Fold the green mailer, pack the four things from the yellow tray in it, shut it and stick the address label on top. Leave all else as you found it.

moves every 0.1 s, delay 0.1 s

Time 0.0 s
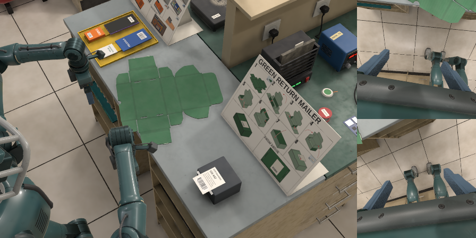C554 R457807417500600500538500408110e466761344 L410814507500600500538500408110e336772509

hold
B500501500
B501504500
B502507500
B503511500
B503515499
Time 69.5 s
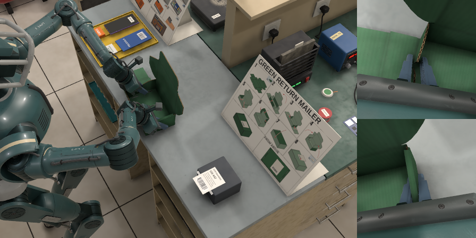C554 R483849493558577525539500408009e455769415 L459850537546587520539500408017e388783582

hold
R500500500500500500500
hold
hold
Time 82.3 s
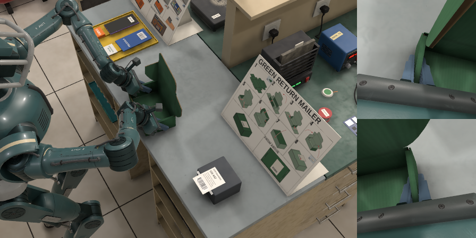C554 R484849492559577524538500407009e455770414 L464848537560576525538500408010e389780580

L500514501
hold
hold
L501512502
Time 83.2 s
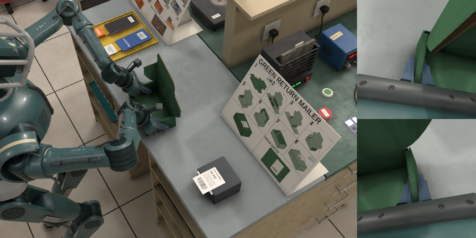C554 R484849492559577524538500407009e455770414 L464850537559577524538500408010e390780580

hold
R500500500 L500500500500500500500
hold
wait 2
R500500500500500500517 L501501500500500500516
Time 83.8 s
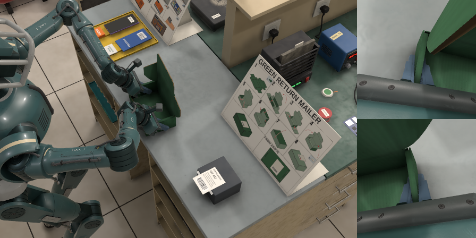C554 R484849492559577524538500407009e455770414 L464850537559577524538500407009e390780580

hold
L500501500
R500502500
R501500500 L500500501
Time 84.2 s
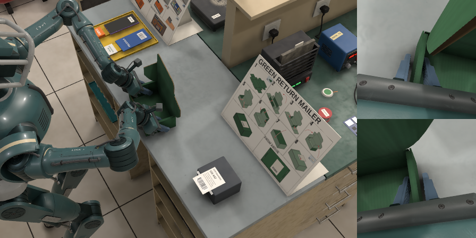C554 R484849492559577524538500407026e455769414 L464850537559577524538500407025e390780580

R503494501500500499500 L503496502500500499500
R503486500500501498500 L503489502
R494478496 L493479498501501499500
R482473491 L480472493
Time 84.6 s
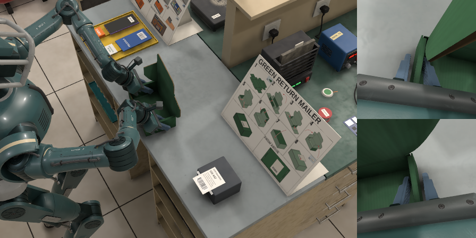C554 R484845492560577524537500407026e454768414 L465847538559577524538500407025e389779580

R475470489e492479486 L473469490e489480506
R475471486500500502509e490478484 L472470494499499501540e486479507
R477475471496501509500 L468473511497498505540e473481516
R478478456493500516500 L462478531495497509540
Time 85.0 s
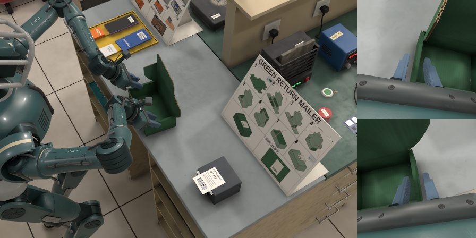C554 R473832484556580522537500407035e450758404 L452833536557578523538500408040e381770585

R475480446491500521500 L458486547494496513540
R472483442490500524500 L456494554493496515537
R470485439489500526500 L455502558493496515500e436508525
R471488442489500525500 L454507558493496515500e437510519
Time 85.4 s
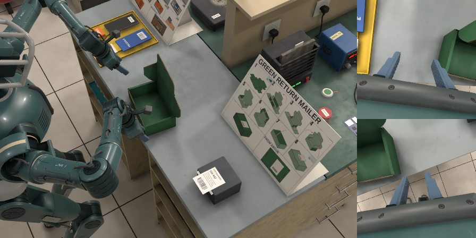C554 R464825464532594513537500407035e444756387 L437829554543588519542499409071e363770595

R481492463493500517500 L453510557493495515500
L452512558493495515500
R500500498499500502500 L452514557493495515500
L454514552493496515500
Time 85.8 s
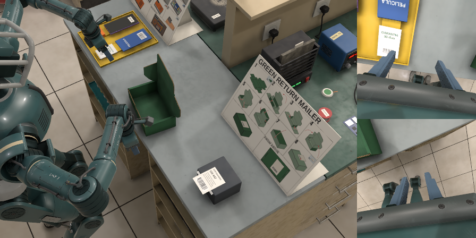C554 R457823452513599505538500407035e438758376 L415834580520597510549499413086e333778601

L471509532496497510500
R500501500 L489504513
L499501502
L500500501500500500500
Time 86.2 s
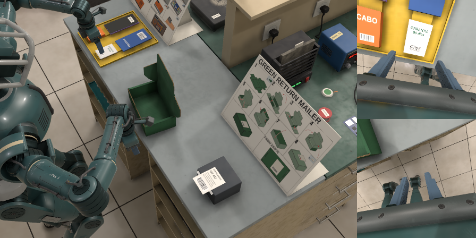C554 R457823452513599505537500407035e438758376 L408836589512599507551500414086e327781601

hold
hold
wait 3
L501500500
hold
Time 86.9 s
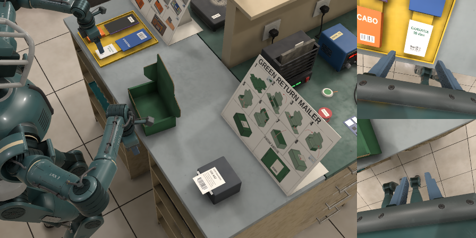C554 R457823452513599505537500407035e438758376 L407836589512599507551500414086e327781601

hold
hold
L507512505500500500497
L515524511
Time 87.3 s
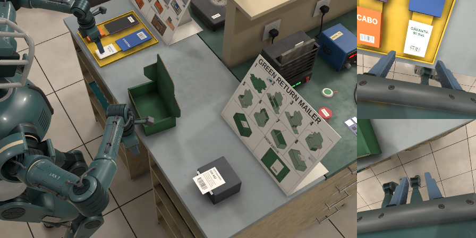C554 R457823452513599505537500407035e438758376 L408836589512599507551500414086e327781601

L517529512500500500497e518499501
L513526509500500500496e514500501
L508523506e511500500
L504521503e508501500
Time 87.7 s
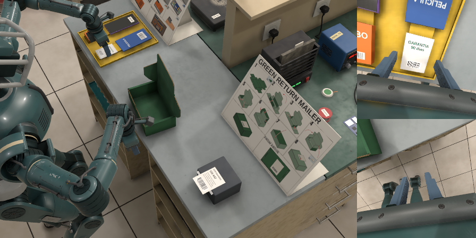C554 R457823452513599505537500407035e438758376 L414849593512599506551500414079e335781601

L502512501e504502500
L501504500
hold
L500500500501500500497
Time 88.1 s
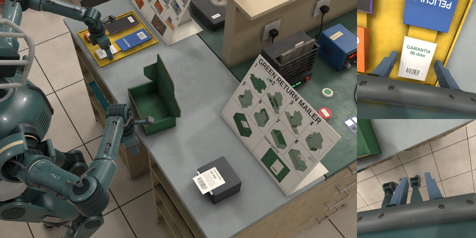C554 R457823452513599505537500407035e438758376 L415852594512599507551500414079e336781601

hold
L500500500500501500497
hold
L500500501500500500497
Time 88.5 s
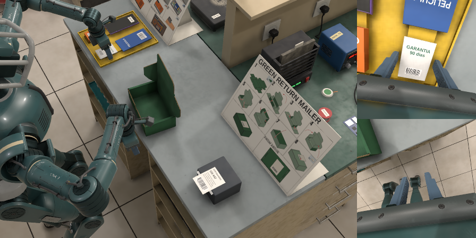C554 R457823452513599505537500407035e438758376 L415852594512599507550500414073e336781601

hold
L499500500500500500497
hold
L500500500500500500497
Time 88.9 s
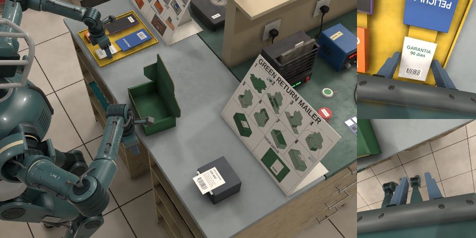C554 R457823452513599505537500407035e438758376 L415852594512599507551500414067e335781601

hold
L500500500500500500497
hold
L500500500500500500497
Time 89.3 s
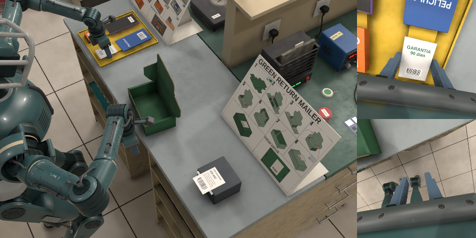C554 R457823452513599505537500407035e438758376 L415852594512599507551500414061e335781601

hold
L500500500500500500497
hold
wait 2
L500481500
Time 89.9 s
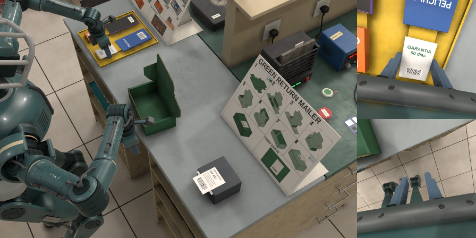C554 R457823452513599505537500407035e438758376 L415852594512599507551500414059e335781601

L501464497
L505460484
L509469468500501500500
L515478450500503500500
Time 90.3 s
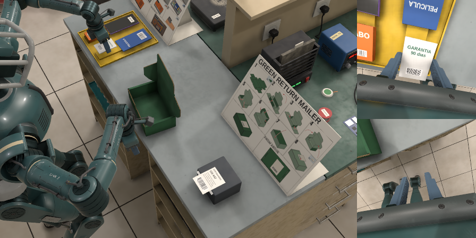C554 R457823452513599505537500407035e438758376 L416838587512599507550500414059e337778601

L519484439500503500500e537482495
L521488433500503500500e546480491
L522488433500503500500e551480486
L523490434499504500500e552482482
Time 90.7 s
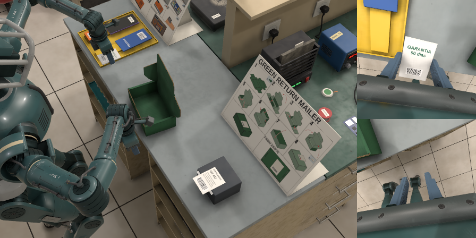C554 R457823452513599505537500407035e438758376 L424832561512599507546501411059e354770597

L525490434499504500500e555484476
L527492436499503500500e555487471
L531495438499503500500e555489465
L537498443499503500500e553493460
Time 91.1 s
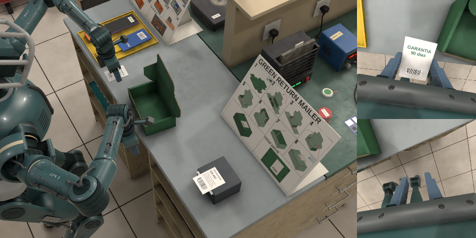C554 R457823452513599505537500407035e438758376 L436829535512599506542500409059e378764585

L544501447500503500500e550497456
L552501454500503499500
L556501463499503499500
L550506476499503499500
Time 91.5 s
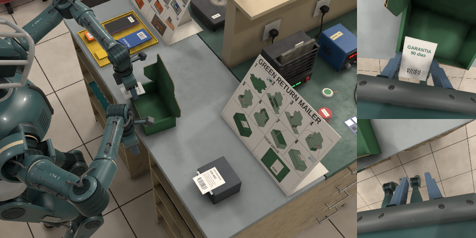C554 R457823452513599505537500407035e438758376 L456829515512599505539500408059e397765566

L539512487
L522510496
hold
hold
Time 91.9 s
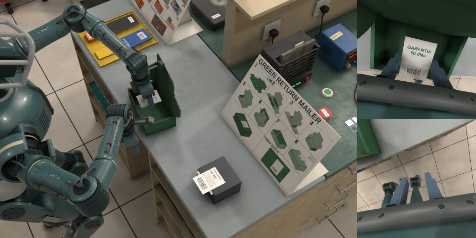C554 R457823452513599505537500407035e438758376 L466832511513599505537500407059e403769558

hold
hold
hold
L503515501
L505531502e505513497
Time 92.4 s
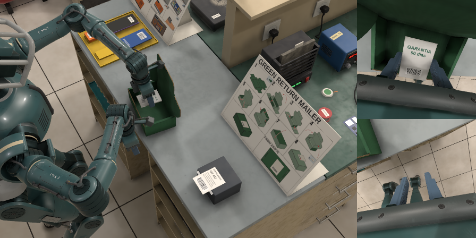C554 R457823452513599505537500407035e438758376 L466833512513599505537500407059e403770559

L504542502
L502540501
L500533500
L500523500500500500506
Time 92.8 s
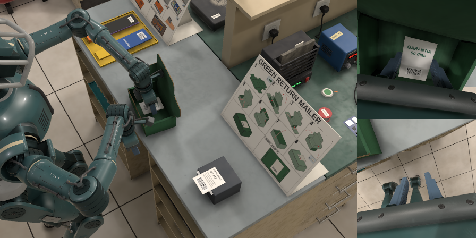C554 R457823452513599505537500407035e438758376 L468849512513599505537500407059e405778558

L500512500
hold
hold
hold
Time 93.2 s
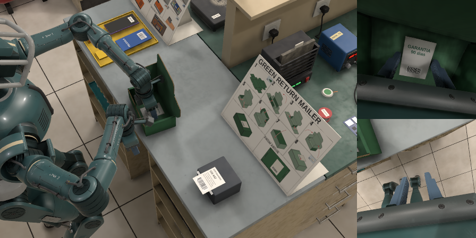C554 R457823452513599505537500407035e438758376 L468853512513599505537500407065e406780558

hold
L500480500
L498459500500500500538e495477503
L494448502e491470507
L485453507e487473513
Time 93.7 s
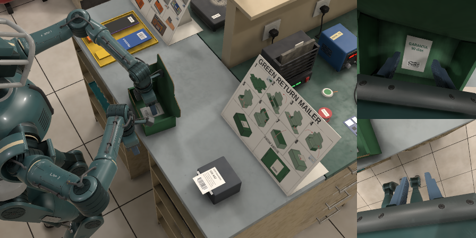C554 R457823452513599505537500407035e438758376 L467840513513599505537500407076e404772559

L469463519500498500500e476476529
L454473531500496500500e465480542
L451483545500495500500e457487548
L458491554500496501500e453494547
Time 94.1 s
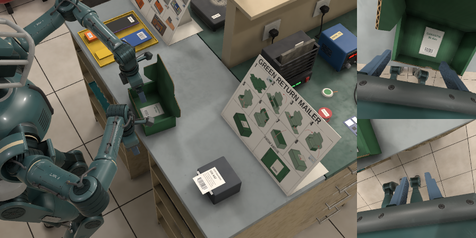C554 R457823452513599505537500407035e438758376 L451827524514599506541500409103e391764574

L470500562500496501500e454501541
L479507567500496501500
L487511571500496501500
L491512571500496501500
